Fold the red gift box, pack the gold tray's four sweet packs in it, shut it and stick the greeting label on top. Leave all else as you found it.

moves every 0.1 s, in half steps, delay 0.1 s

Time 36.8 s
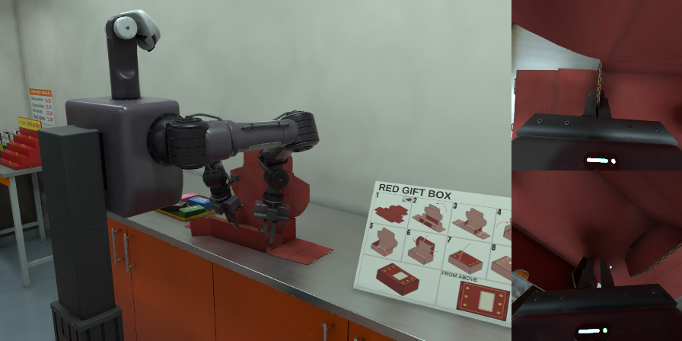C514 R503653621486599493599514499012e524551561 L476655668527592529574500432002e396554671

R485502496
R498502496499500502500
R506500499502500501500
R542498502516502502500
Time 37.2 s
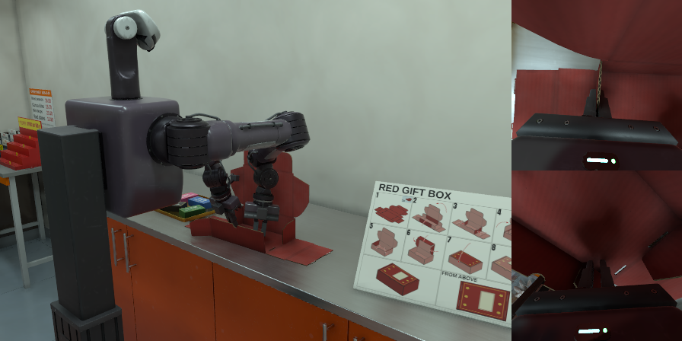C514 R498653620486598485599514499012e520552566 L476655668527592528573500432002e396554671

R580494501533502503500e555488419
R588490475543502503500e569488372
R579488447549504505500e567498332
R563484442528516499500e541498369
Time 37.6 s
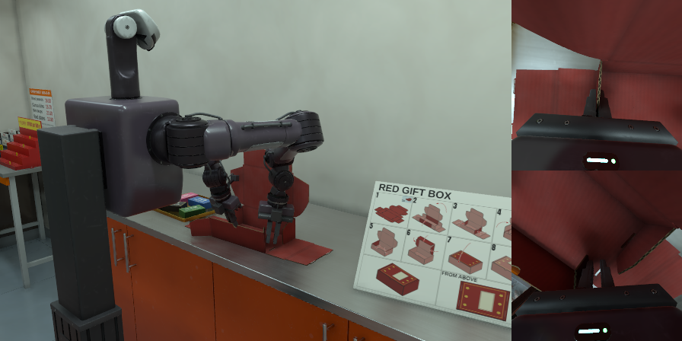C514 R511652619485599505599515501012e530550549 L476655668527592528573500432002e396553671

R546484450496532489500e511486453
R534486463472542484500e496484518
R530486465466544481500e490482543
R522488472474534485500e491482538
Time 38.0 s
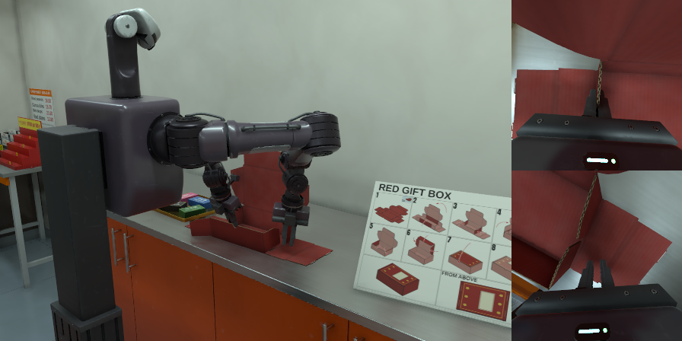C514 R522649607493599511598509481012e534548534 L476655668527592529573500432002e396553671

R511494486488516493500e493486525
R504500495e498496509
hold
hold
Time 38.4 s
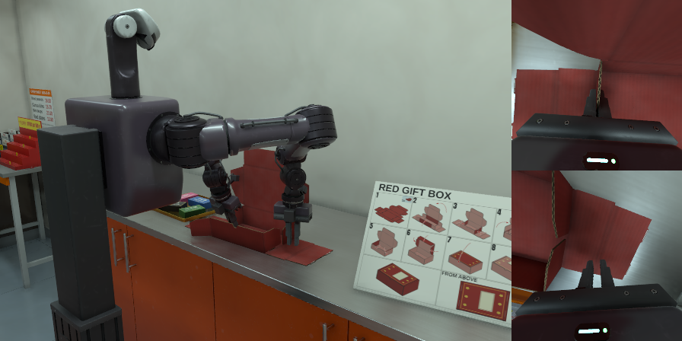C514 R525647604500600500594500465012e533545538 L476655668527592529573500432002e396553671

hold
hold
R498500503
hold
hold
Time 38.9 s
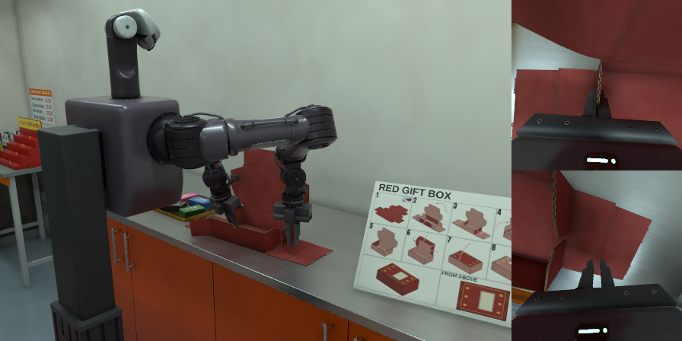C514 R525647604500600500594500466012e533545538 L476655668527592529573500432002e396553671

R504500498500504500540
R537498488502526504540
R570502478504548508540
R573522478505548509540
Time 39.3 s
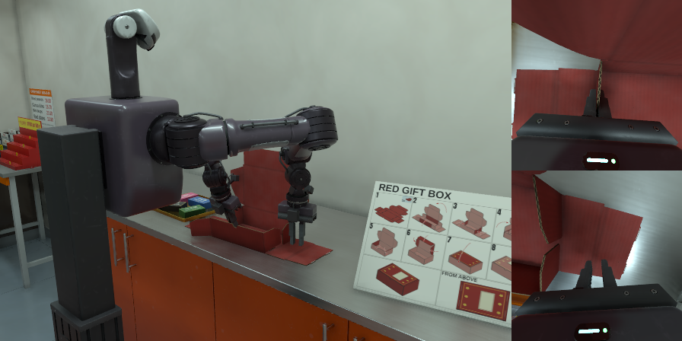C514 R530647602498600501588502453024e534546536 L476655668527592528573500432002e396553671

R556540483505538506529
R529542492502520504500
R507532501500506500500
R498518503
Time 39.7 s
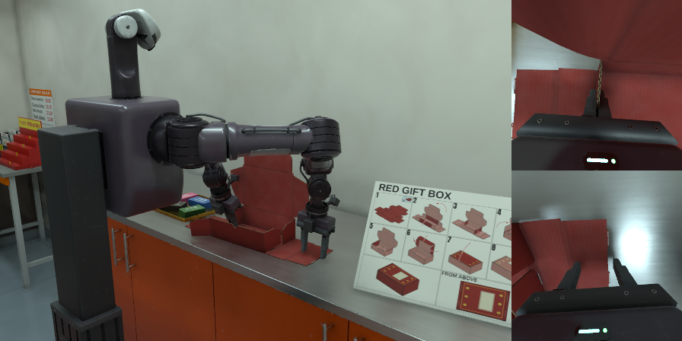C514 R541655599494600505575507435060e535551531 L476655668527592529573500432002e396553671

R496506502
R489506507
R482504514
R482504514
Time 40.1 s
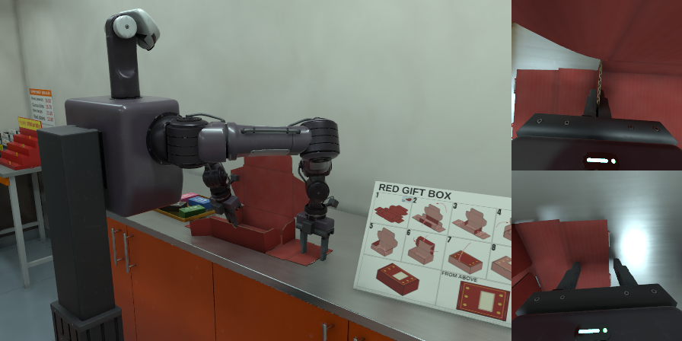C514 R540656600496600504575505434062e535552532 L476655668527592529573500432002e396553671

R487500510
R489492507505500506500
R492482507508500509500e504488488
R490472510511498511500e505488481
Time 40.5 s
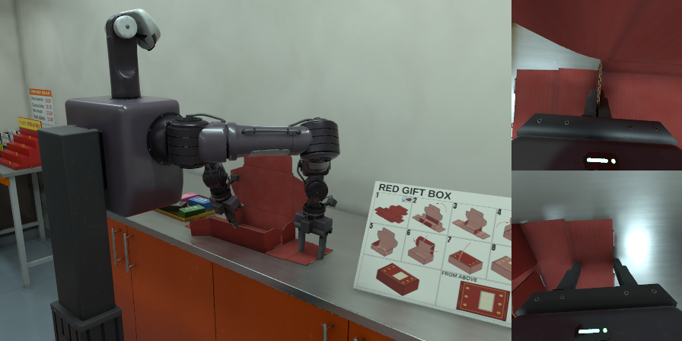C514 R539655601494600505575508434062e535552532 L476655668527592529573500432002e396553671

R487464510512498514500e506492476
R482456516513498515500e504494475
R476452522515500517500e504492475
R469454527515498517500e501490483
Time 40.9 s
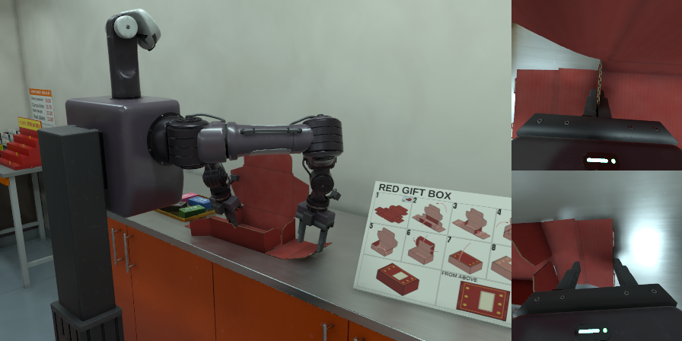C514 R538647602485598513574520435062e535550527 L476655668527592529573500432002e396553671

R463458532515498517500
R455464538515498517500
R451474543515498517500
R448486544517498521500
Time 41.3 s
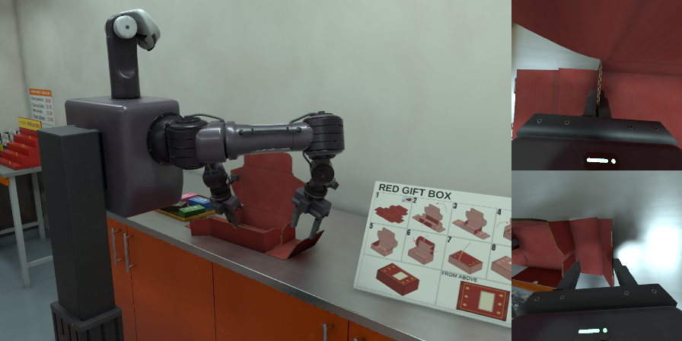C514 R532637607475594522571533437061e536548523 L476655668527592529573500432002e396554671

R456498537517498521500
R498510503507498508500
R539520467495500494500
R558534451491500488500
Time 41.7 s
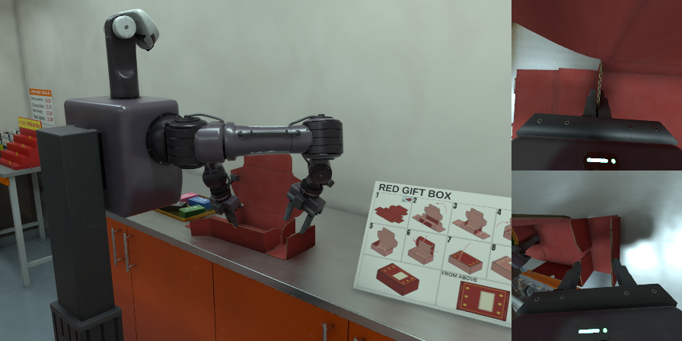C514 R528635610469591527568542440060e536549522 L476655668527592528573500432002e396554671

R554544453492498491500e499498494
R540546465495498494500e500506497
R522540482e499510502
R488530509500500500500
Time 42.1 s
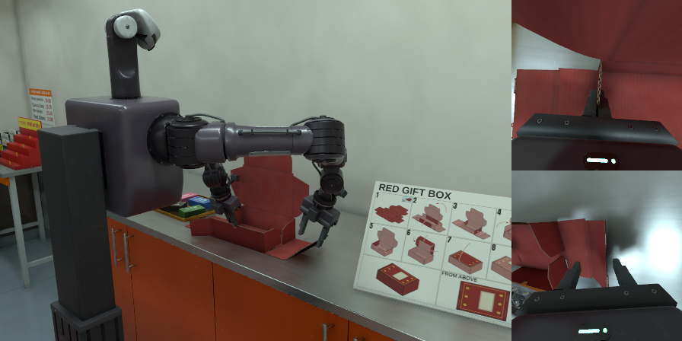C514 R538644601474594522571534439060e536550520 L476655668527592529573500432002e396553671

R463516532
R466506527
R487502510
hold
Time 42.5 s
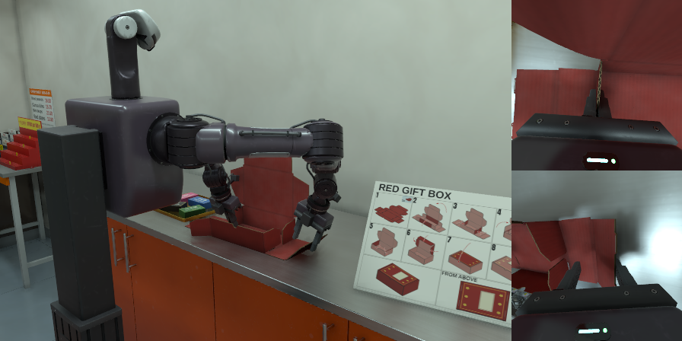C514 R533648605474594522571534438060e536552523 L476655668527592529573500432002e396554671

hold
hold
R499500502500500500460
R499500502500500500460
R499500502500500500460
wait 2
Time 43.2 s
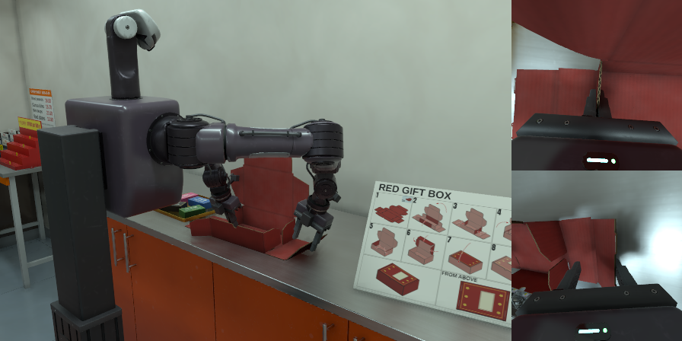C514 R533648605474594523571534439060e536552523 L476655668527592529573500432002e396554671

R499500502500500500460
R499500502500500500462
hold
hold
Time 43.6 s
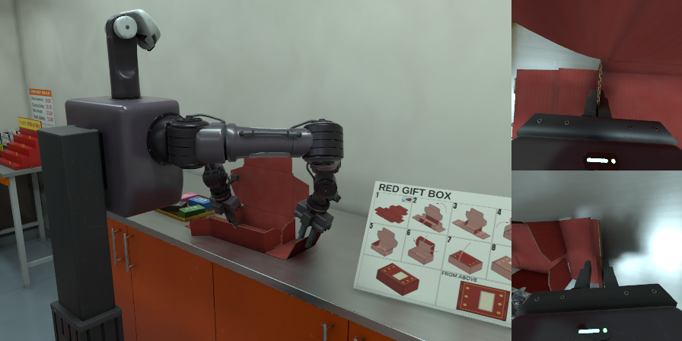C514 R534648605474594523571535439019e536552523 L476655668527592529573500432002e396554671

hold
R498498499498500499500
R496484502495500494500
R494468505492500491500
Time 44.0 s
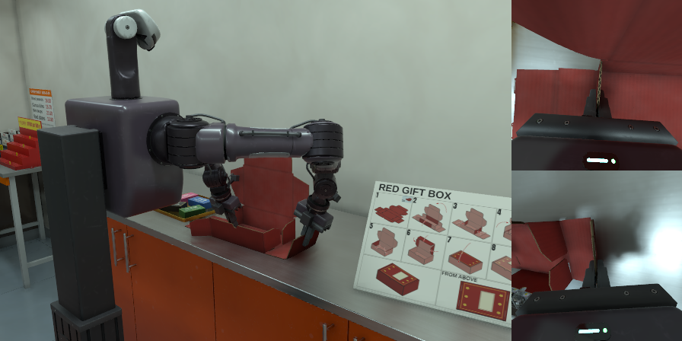C514 R533647606474594523571535438002e536552523 L476655668527592529573500432002e396554671

R487456510488500486500
R481452518487500485500
R472450526485498483500
R461452533484498482500
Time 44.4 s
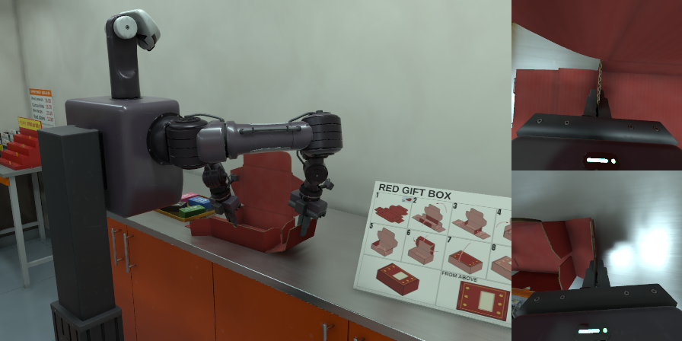C514 R531639607484598514573521435002e535547528 L476655667527592528573499432002e396554671

R452460542482498481500e478460584
R446470547482498481500e464450599
R441480550483498479500e447448611
R442492549483498479500e438464609
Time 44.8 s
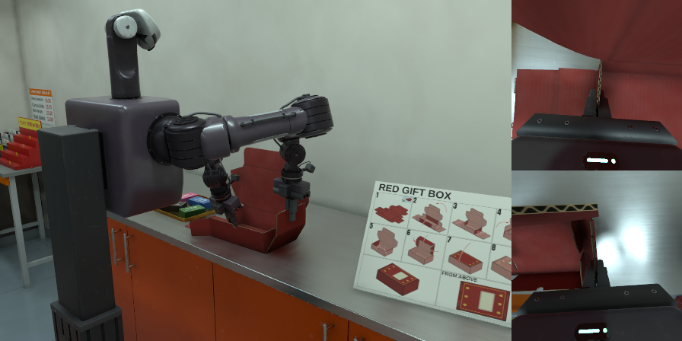C514 R523630615500600500575500434002e530538545 L476655667527592529573500432002e396553671

R463502532490498487500e458486567
R485506513
hold
hold
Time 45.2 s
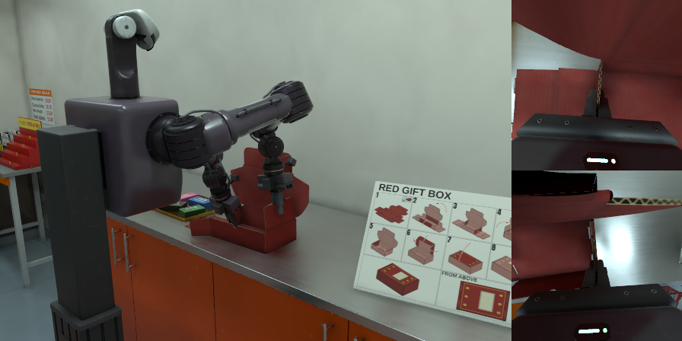C514 R515628621511599490574486435002e521532561 L476655667527592529573500432002e397554671

R496508502503498502540
R496508502503498502540
R496508502502498501540
R496508502502498501540
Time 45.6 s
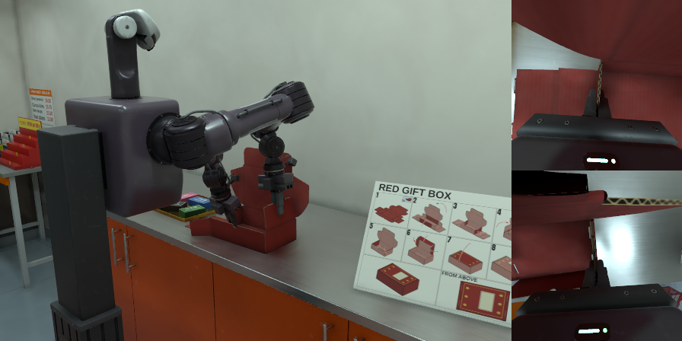C514 R515628621510599491574487435002e521532560 L476655667527592529573500432002e396554671

R496508502503500502540
R499502502502500501530
hold
hold
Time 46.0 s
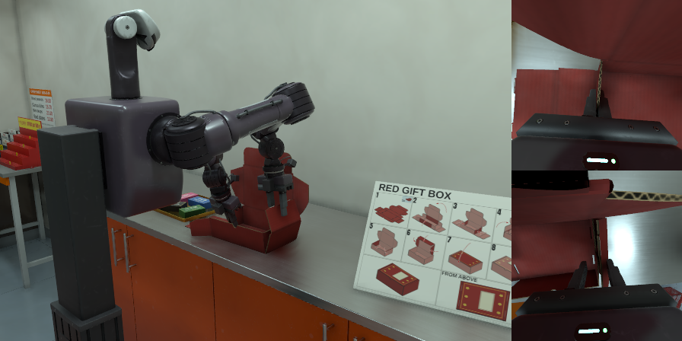C514 R515629621509599492575487435042e522533560 L476655667527592528573500432002e396554671

R504498498510500513500
R512492491528500532500
R523488480540500546500
R531486471543500549500
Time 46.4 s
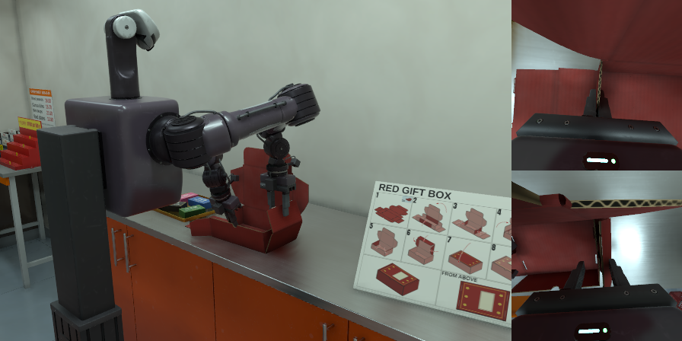C514 R516628621499600501575502434045e527534551 L476655667528592528573499432002e396553671

R539486467543500549500e535540357
R541486464544500552500e517538374
R550486458542500548500e504540394
R563490448536500541500
